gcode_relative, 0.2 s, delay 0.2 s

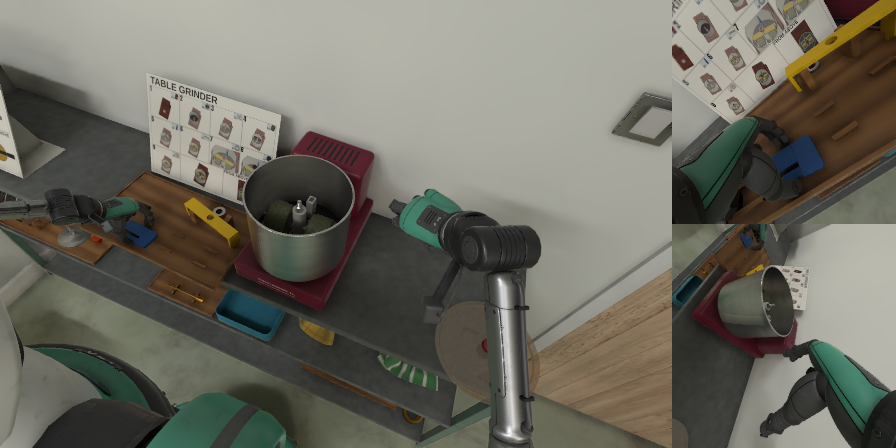R 473 -329 359, 53 -22 -82, 37 93 -1, 96, tips 15 -12 123, 24 104 125, 6 106 125, -10 40 66, -21 39 59. L 454 379 24, 1 0 -100, -99 11 -1, 59, tips 15 -10 124, 23 -84 125, 7 -84 125, -10 -40 66, -22 -39 60. Base. Camera 68 -275 833, 60 16 -78, 34 -94 8

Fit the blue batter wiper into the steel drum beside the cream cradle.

T1 G91 G1 X0.1 Y2.6 Z0.8 A0.3 B0.0 C0.0 S82.9
T1 M100 (thumb) 0.0 11.9 0.6
T1 M100 (index) 0.2 -10.4 0.5
T1 M100 (middle) -0.1 -9.8 0.0
T2 G91 G1 X0.0 Y0.0 Z0.0 A0.0 B0.0 C0.0 S43.7
T2 M100 (thumb) 0.5 -8.7 0.0
T2 M100 (index) 0.0 9.7 0.0
T2 M100 (middle) 0.2 9.5 -0.1
